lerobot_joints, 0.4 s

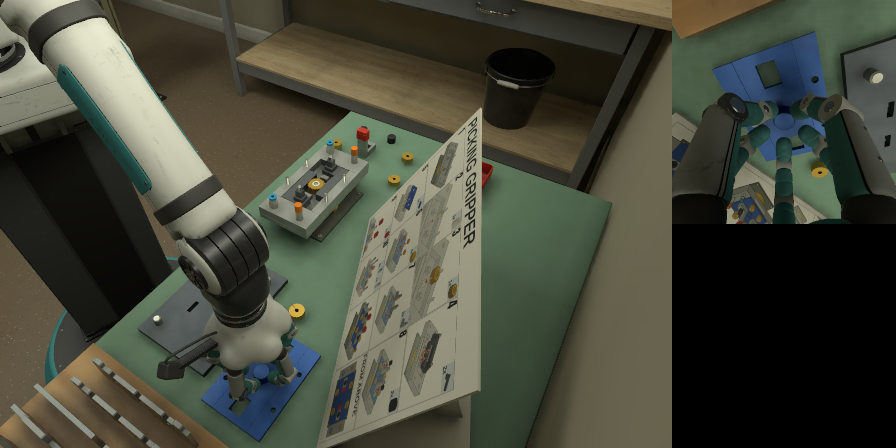R joints -14 55 83 0 42 -116, 656 150 37, 0 0 -100, -64 77 0, 31, tips 0 -24 147, 23 -7 147, 14 19 146, -14 19 147, -22 -7 146. Torso joints 775. Base. Camera 961 76 636, -56 38 -73, 58 82 -2
{"j1.pos": -14.0, "j2.pos": 54.8, "j3.pos": 83.0, "j4.pos": 0.3, "j5.pos": 41.9, "j6.pos": -115.8, "grip.pos": 20, "thumb_x.pos": 0.0, "thumb_y.pos": -23.5, "thumb_z.pos": 146.7, "index_x.pos": 22.6, "index_y.pos": -7.3, "index_z.pos": 146.6, "middle_x.pos": 13.8, "middle_y.pos": 19.2, "middle_z.pos": 146.3, "ring_x.pos": -13.9, "ring_y.pos": 19.1, "ring_z.pos": 146.8, "little_x.pos": -22.0, "little_y.pos": -7.2, "little_z.pos": 146.4, "t1.pos": 774.6, "forward.pos": 0.0, "left.pos": 0.0, "turn_left.pos": 0.0}

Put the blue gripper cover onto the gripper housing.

{"j1.pos": -14.0, "j2.pos": 56.4, "j3.pos": 82.3, "j4.pos": 0.2, "j5.pos": 41.1, "j6.pos": -115.7, "grip.pos": 14, "thumb_x.pos": 0.0, "thumb_y.pos": -18.4, "thumb_z.pos": 146.7, "index_x.pos": 17.6, "index_y.pos": -6.3, "index_z.pos": 146.6, "middle_x.pos": 11.8, "middle_y.pos": 15.2, "middle_z.pos": 146.3, "ring_x.pos": -10.9, "ring_y.pos": 15.0, "ring_z.pos": 146.8, "little_x.pos": -18.0, "little_y.pos": -6.2, "little_z.pos": 146.4, "t1.pos": 774.7, "forward.pos": 0.2, "left.pos": 0.0, "turn_left.pos": 0.0}
